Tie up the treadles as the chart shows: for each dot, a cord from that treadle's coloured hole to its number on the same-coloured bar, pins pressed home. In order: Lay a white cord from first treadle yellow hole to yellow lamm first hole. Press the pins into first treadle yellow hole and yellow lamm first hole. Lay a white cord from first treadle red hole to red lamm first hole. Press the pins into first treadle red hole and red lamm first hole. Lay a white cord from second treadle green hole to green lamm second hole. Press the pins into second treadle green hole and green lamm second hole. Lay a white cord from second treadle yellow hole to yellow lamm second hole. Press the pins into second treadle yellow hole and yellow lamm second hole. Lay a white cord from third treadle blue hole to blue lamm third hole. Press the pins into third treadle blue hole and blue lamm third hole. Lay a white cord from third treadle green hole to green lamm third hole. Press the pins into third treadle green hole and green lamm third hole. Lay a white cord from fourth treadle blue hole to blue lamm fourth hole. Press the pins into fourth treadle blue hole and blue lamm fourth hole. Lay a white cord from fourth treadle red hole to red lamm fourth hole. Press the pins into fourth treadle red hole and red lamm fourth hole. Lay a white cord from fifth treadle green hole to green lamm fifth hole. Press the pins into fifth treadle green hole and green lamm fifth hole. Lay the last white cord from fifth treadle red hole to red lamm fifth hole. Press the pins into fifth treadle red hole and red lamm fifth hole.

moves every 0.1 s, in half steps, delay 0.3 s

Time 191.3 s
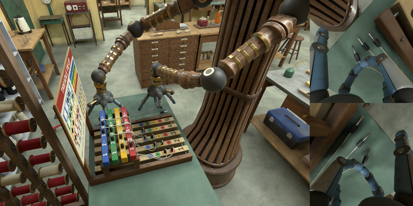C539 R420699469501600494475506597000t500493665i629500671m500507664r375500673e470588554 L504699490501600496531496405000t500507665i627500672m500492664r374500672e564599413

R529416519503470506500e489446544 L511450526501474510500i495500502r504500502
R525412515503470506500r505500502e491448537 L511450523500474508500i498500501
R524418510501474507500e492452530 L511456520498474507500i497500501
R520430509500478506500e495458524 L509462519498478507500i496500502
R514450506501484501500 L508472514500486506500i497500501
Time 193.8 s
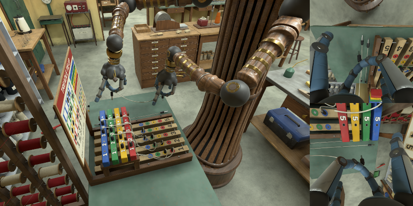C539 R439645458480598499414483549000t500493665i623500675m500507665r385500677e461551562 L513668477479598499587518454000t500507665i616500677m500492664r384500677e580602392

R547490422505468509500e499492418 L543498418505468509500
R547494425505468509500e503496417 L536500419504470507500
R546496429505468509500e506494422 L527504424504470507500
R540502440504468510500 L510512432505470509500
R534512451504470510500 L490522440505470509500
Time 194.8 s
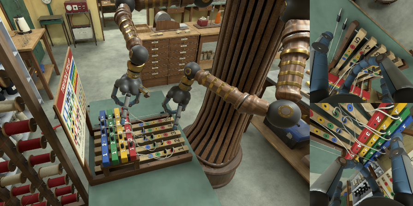C539 R460644421466594493407465488000t500493665i623500675m500507665r385500677e461545524 L520672437466594493593535512000t500507665i616500677m500492664r384500677e622612373

R507504499500494500500 L489506497500494503500
hold
hold
hold
hold
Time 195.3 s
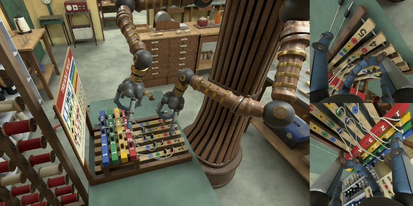C539 R462647420464593490410463476000t500493665i623500675m499507665r385500677e461546521 L513677433464593491590537524000t500507665i616500677m501492664r384500677e621616377

L503500500
hold
L501500501
hold
hold
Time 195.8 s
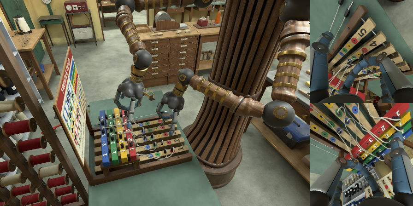C539 R462647420464593490410463476000t500493665i623500675m499507665r385500677e461546521 L513677433464593491590537524000t500507665i616500677m501492664r384500677e621617377

hold
hold
hold
hold
hold
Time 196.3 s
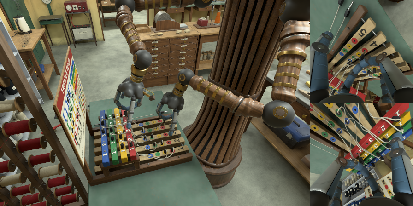C539 R462647420464593491410463476000t500493665i623500675m499507665r385500677e461546521 L513677433464593491590537524000t500507665i616500677m501492664r384500677e621617377

hold
hold
hold
hold
hold
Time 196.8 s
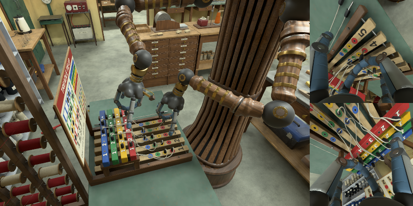C539 R462647420464593491410463476000t500493665i623500675m499507665r385500677e461546521 L513677433464593491590537524000t500507665i616500677m501492664r384500677e621617377

hold
hold
hold
hold
hold
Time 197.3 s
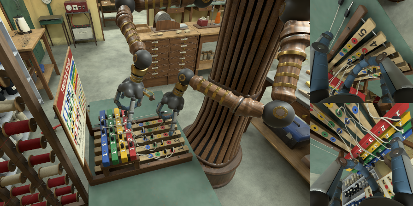C539 R462647420464593491410463476000t500493665i623500675m499507665r385500677e461546521 L513677433464593491590537524000t500507665i616500677m501492664r384500677e621617377

hold
hold
hold
hold
hold
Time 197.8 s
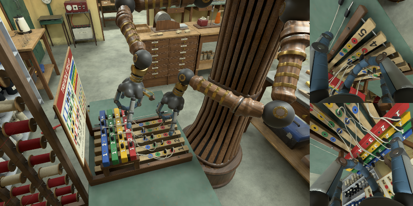C539 R462647420464593491410463476000t500493665i623500675m499507665r385500677e461546521 L513677433464593491590537524000t500507665i616500677m501492664r384500677e621617377

hold
hold
hold
hold
hold
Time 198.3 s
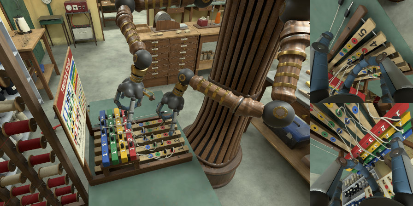C539 R462647420464593491410463476000t500493665i623500675m499507665r385500677e461546521 L513677433464593491590537524000t500507665i616500677m501492664r384500677e621617377

hold
hold
hold
hold
hold
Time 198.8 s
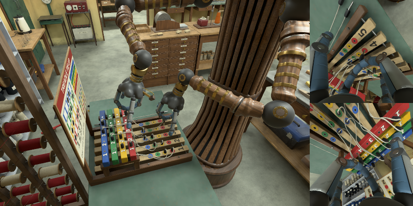C539 R462647420464593491410463476000t500493665i623500675m499507665r385500677e461546521 L513677433464593491590537524000t500507665i616500677m501492664r384500677e621617377

hold
hold
hold
R501502501 L503500500
R500506506 L501502499
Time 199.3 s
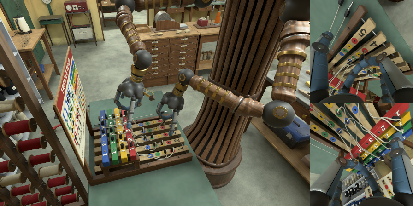C539 R462647420464593491410463476000t500493665i623500675m499507665r385500677e461546521 L513677433464593491590537524000t500507665i616500677m501492664r384500677e621617377

R498508507 L499506496
R497510506 L497508494
R494510503 L497510491e499494496
R493510504 L496510493
R494508503 L494508494
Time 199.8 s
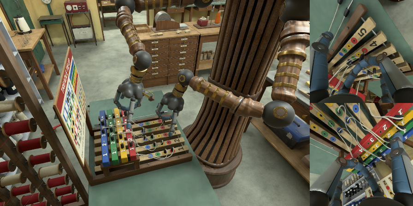C539 R461649421464593491410463476000t500493665i623500675m499507665r385500677e461547522 L512678433464593491590537524000t500507665i616500677m501492664r384500677e621617378

R496508501 L496508496
R503508500 L503508500
R510506499 L510508507
R510502499500500503500
hold
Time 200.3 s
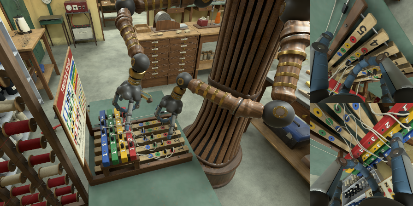C539 R459652421464593491410463477000t500493665i623500675m499507665r385500677e461549523 L511681431464593491590537524000t500507665i616500677m501492664r384500677e621616377

R503500500500500500500
hold
hold
hold
L504496502
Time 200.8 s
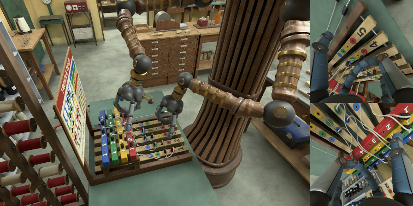C539 R460653421464593491410462476000t500493665i623500675m499507665r385500677e462550522 L512681432463593491590538524000t500506664i616500677m501492664r384500677e622617378

L504486502
L506476503
L508472506
L511480509
L508492509
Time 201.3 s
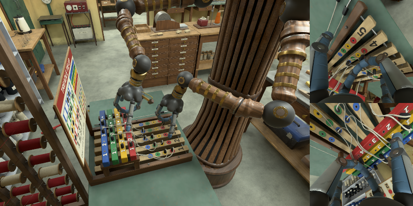C539 R460653421464593491410463476000t500493665i623500675m499507665r385500677e461550522 L512679432464593491590537524000t500507665i616500677m500492664r384500677e622617378

R501498501 L506498506
Re502496490
hold
hold
hold
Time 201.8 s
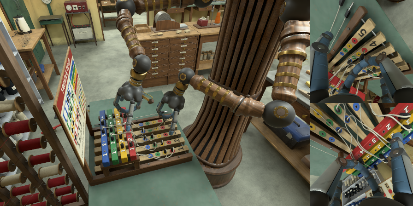C539 R460653421464593491410463477000t500493665i623500675m499507665r385500677e461550522 L513676434464593491590537524000t500507665i616500677m500492664r384500677e622616377

hold
hold
hold
hold
hold
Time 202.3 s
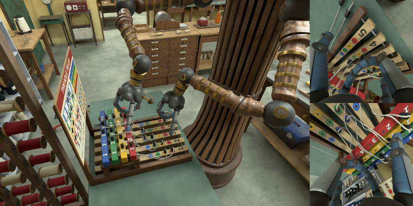C539 R460653421464593491410463476000t500493665i623500675m499507665r385500677e461549521 L513676434464593491590537524000t500507665i616500677m500492664r384500677e622616377

hold
hold
hold
hold
hold
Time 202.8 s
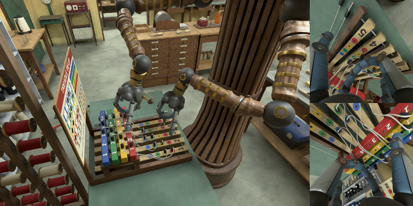C539 R460653421464593491410463476000t500493665i623500675m499507665r385500677e461549522 L513676434464593491590537524000t500507665i616500677m500492664r384500677e622616377

hold
hold
hold
hold
hold
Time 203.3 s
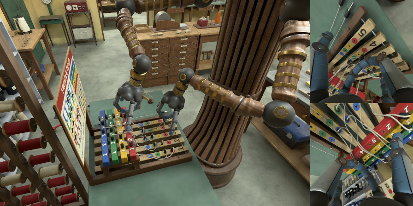C539 R460653421464593491410463476000t500493665i623500675m499507665r385500677e461549522 L513676434464593491590537524000t500507665i616500677m500492664r384500677e622616377

hold
hold
hold
hold
hold
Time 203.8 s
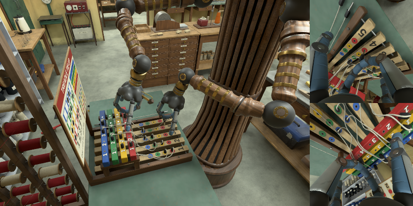C539 R460653421464593491410463476000t500493665i623500675m499507665r385500677e461549522 L513676434464593491590537524000t500507665i616500677m500492664r384500677e622616377

hold
hold
hold
hold
hold
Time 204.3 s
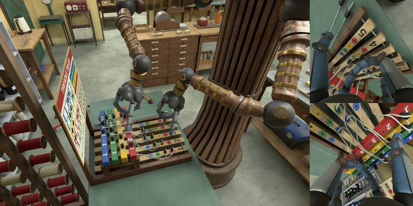C539 R460653421464593491410463476000t500493665i623500675m499507665r385500677e461549522 L513676434464593491590537524000t500507665i616500677m500492664r384500677e622616377

hold
hold
hold
L500504500
L496508498
